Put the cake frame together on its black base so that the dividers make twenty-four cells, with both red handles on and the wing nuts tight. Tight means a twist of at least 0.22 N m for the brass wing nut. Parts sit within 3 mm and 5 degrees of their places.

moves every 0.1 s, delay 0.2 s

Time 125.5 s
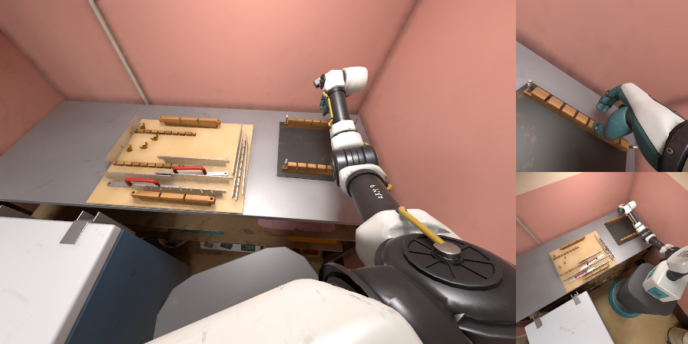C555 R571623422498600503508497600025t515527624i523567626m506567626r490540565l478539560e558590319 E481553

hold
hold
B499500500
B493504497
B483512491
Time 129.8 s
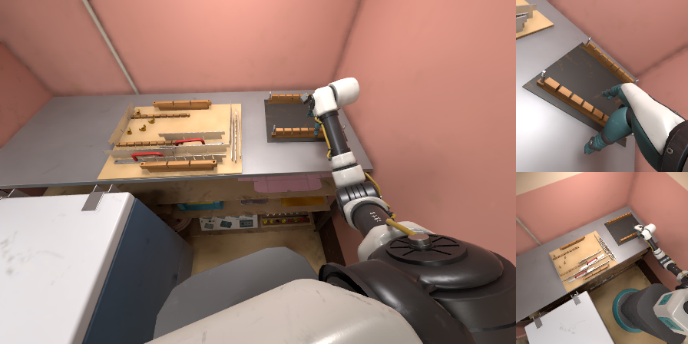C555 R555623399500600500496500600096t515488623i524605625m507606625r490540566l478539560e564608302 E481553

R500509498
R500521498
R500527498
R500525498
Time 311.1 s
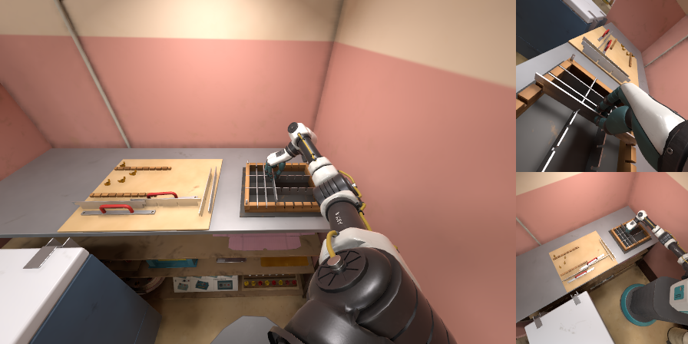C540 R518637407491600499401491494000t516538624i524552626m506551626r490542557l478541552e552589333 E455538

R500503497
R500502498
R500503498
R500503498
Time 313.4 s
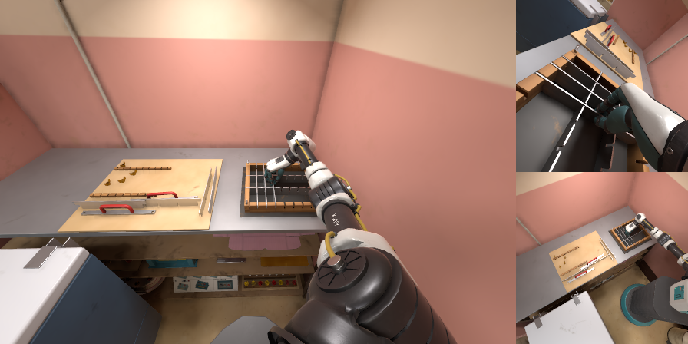C540 R518645408491600500401491495000t515538625i524552626m507552626r490542557l478541552e549591333 E455538

Rt500495499i501508501m500505499
Rt500493499i500512500m500509499r500499504l500498502
Rt500497499i500507499m500507499l500499504
Rt500501500i499502499m500504500l500499503
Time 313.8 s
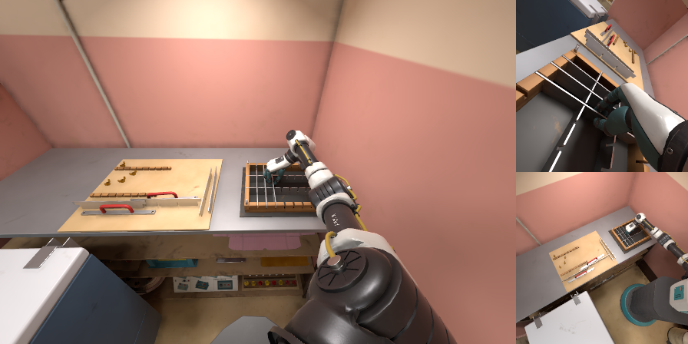C540 R518646407491600500401491495009t515533625i524558627m507556625r490542558l478541553e549591333 E455538

Rt500502500i500498499r500500502
Rr500500502l500500502
Rm500503501r500500502
Rr500500502
Rm500503502r500500502l501500502
Rr500500502
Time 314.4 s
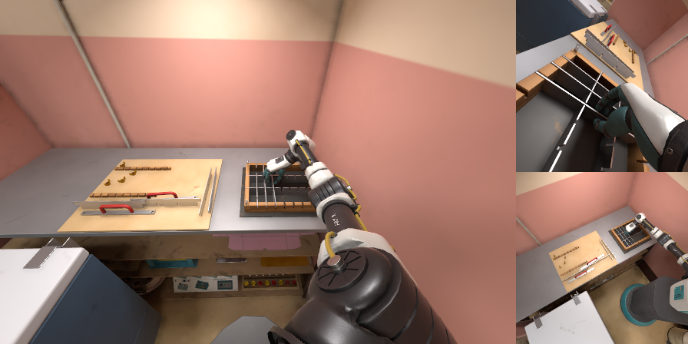C540 R518645407491600500401491495013t515533624i524561625m506559624r490541564l478540558e549591333 E455538

R499487498m500504501
R498466498r500499501
R491455496500501499500m500502500
R477459493m500499500
R462472491500500499500m500498500
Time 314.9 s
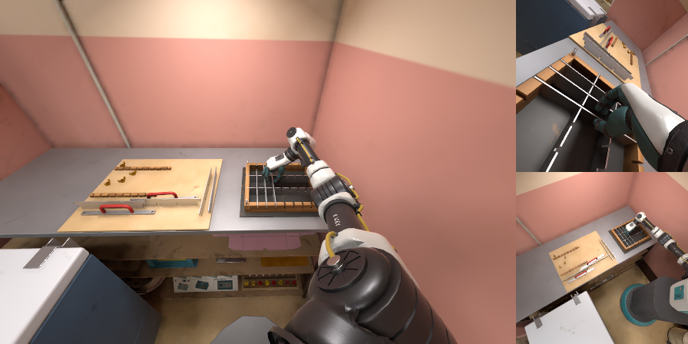C540 R517640407491600500401491495015t515533624i524561625m506563626r490541566l479540559e552590332 E455538

R452486490500500498500
R447496490500500498500
R445499490500500498500
R446499490
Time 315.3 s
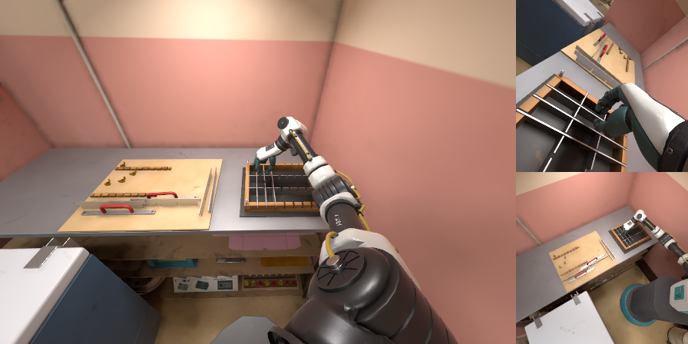C540 R504628405493600500400493495014t515533624i524561625m506562626r490540566l479540559e550591333 E455538

R447498489500500498500l500499500
R447498489
R446497489500500498500
R447498490
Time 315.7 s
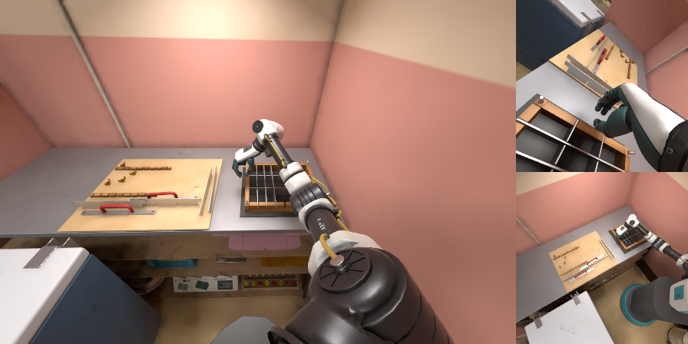C540 R483629401495600500400495495014t515533624i524561625m506561626r490540566l479539559e535598332 E455538

R447498489501500498500
R447498489501500498500
R446498489
R455504491500500499500
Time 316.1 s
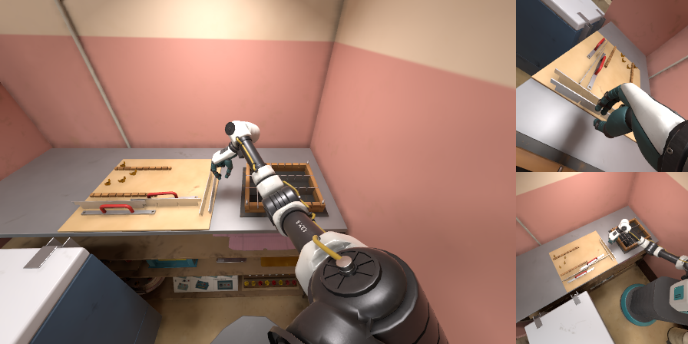C540 R461629398498600499400498495014t515533624i524561625m506561626r490540566l478539559e515599331 E455538

R471515494
R487518496501500499500
R496510498
hold
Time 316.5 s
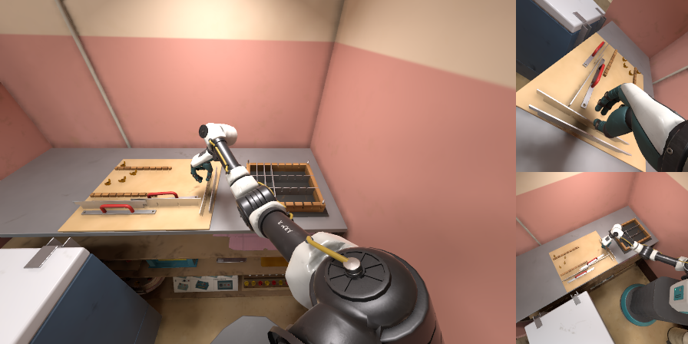C540 R443631395500600499400500495014t515533624i524561625m506561626r490540566l478539559e500596328 E455538

hold
R500498498
hold
hold
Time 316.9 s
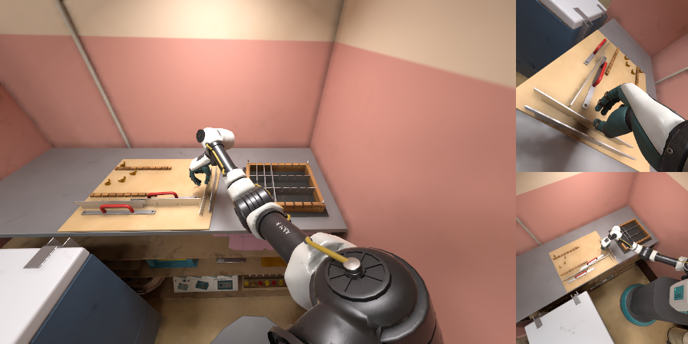C540 R442634394500600500400500495014t515533624i524561625m506561626r490540566l478539559e499597327 E455538

hold
R501499499
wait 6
R502502499
R503506500500501500500
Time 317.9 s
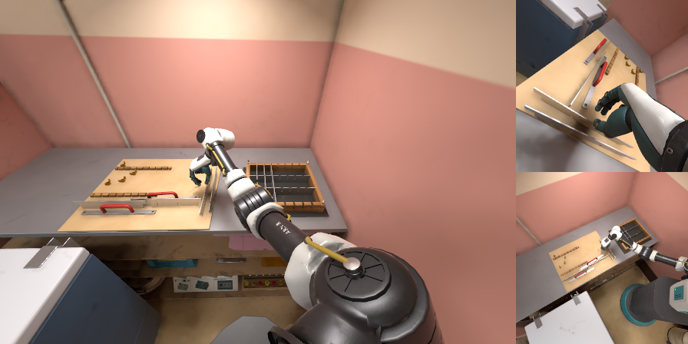C540 R442635395500600500400500495014t515533624i524561625m506561626r490540566l478539559e499597327 E455538

R503508500
R503507500
R502504500
R501502499
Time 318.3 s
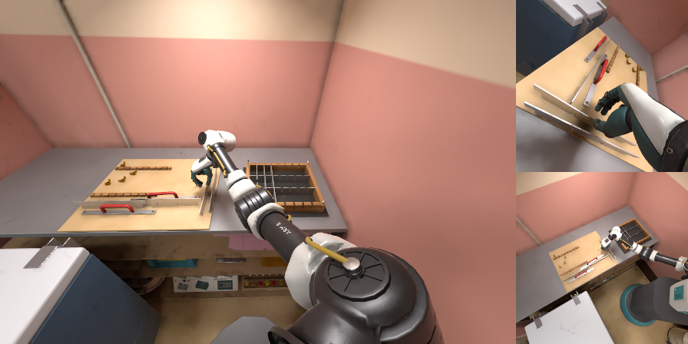C540 R443638395500600500400500496014t515533624i524561625m506561626r490540566l478539559e499597327 E455538

R500504498
R500509497
R500512498
R500511498
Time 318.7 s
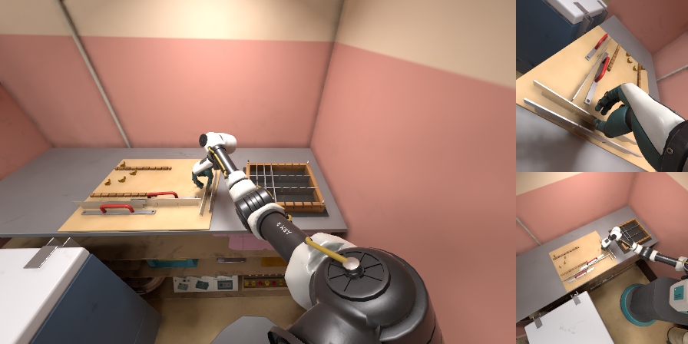C540 R443640395500600500400500496014t515533624i524561625m506561626r490540566l478539559e499597327 E455538

R500506498
hold
hold
Rt500505500i500495500m500494499
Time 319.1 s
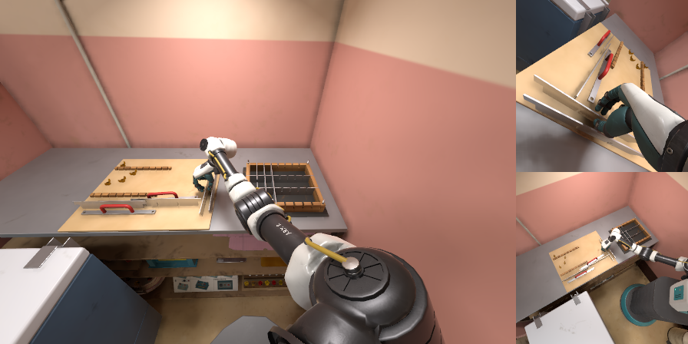C540 R443645395500600500400500496014t515533624i524561625m506561626r490540566l478539559e499598327 E455538

hold
Rt500505500i499494500m500494500
Rt500504500i499494500m500495500
Rt500504500i500494500m500495500
Rt500501499i500499499m500499499
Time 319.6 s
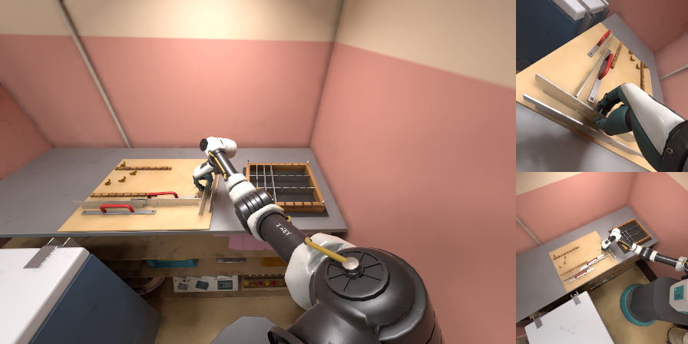C540 R443645395500600500400500496004t515537624i524556626m506555625r490540566l478539559e499598327 E455538

Rt501506497i499498498m500498498r500501498l500501499
Rt501508497i499498498r500500497l501500497
Rr500500497l501501497
Rm499497499r500500497
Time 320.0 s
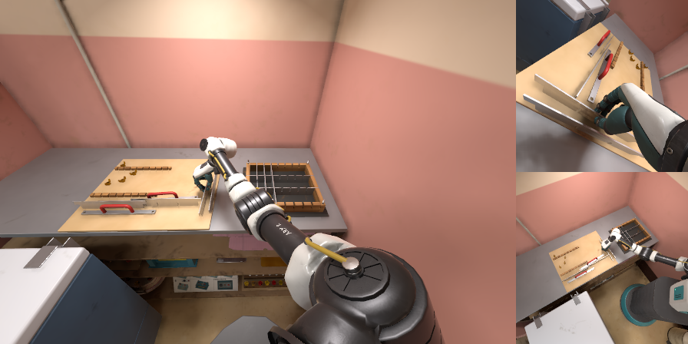C540 R443645395500600500400500496000t515538624i524553625m507553625r490540566l478539559e499598327 E455538

Rr500500497l500500498
Ri499496499r500500497l500500498
hold
Rr500501498l500501498
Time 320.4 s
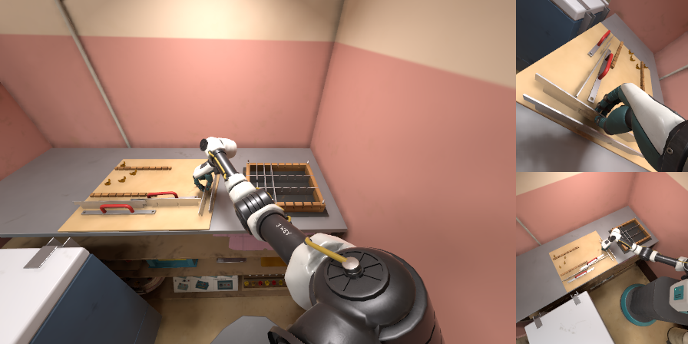C540 R443645395500600500400500496000t515539624i524554625m506554625r490540562l479540556e499598327 E455538

R500494499
R500489499
R500482499i499497499r499501499l500501499
R501477498
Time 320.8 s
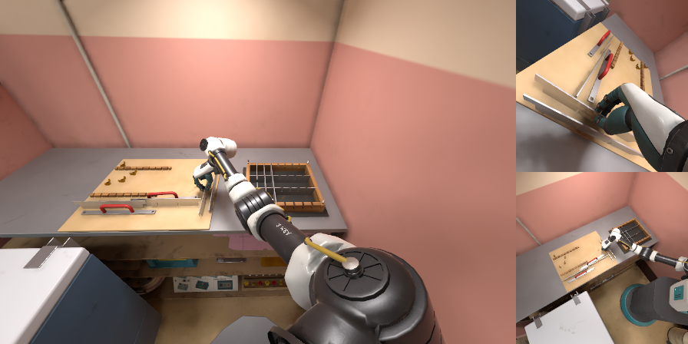C540 R443644395500600500400500496000t515539624i524553625m506553625r490541559l479540553e499598327 E455538

R501471498
R501466498
R500462498
R499460498
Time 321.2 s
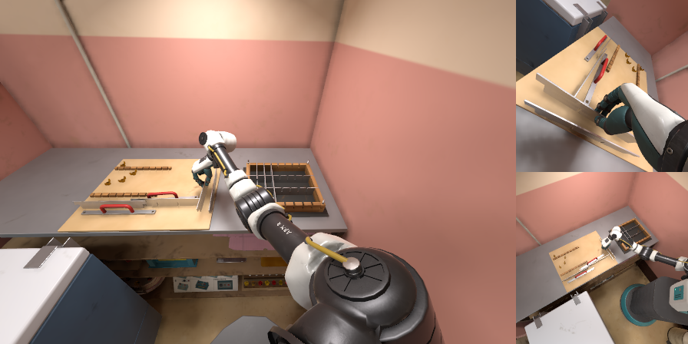C540 R443636395500600500400500496000t515539624i523553626m506553625r490542558l478541552e500597327 E455538

R499468498
R500483498
hold
hold
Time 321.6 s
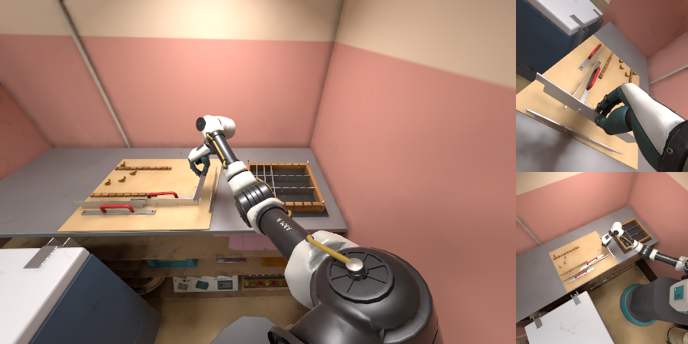C540 R443622395500600500400500496000t515539624i523553626m506553625r490542558l478541552e499593329 E455538

hold
R522498501500500501500
R543498504500500502500
R557498507
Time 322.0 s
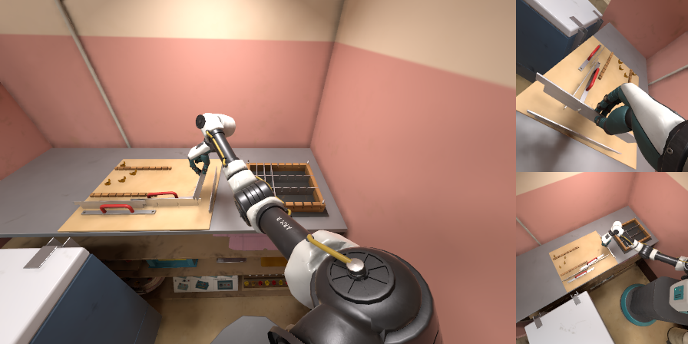C540 R444621395500600500400500496000t515539624i523553626m506553625r490542558l478541552e499593329 E455538

R557498507499500502500
R555498506
R553499505500500501500
R552498505500500501500
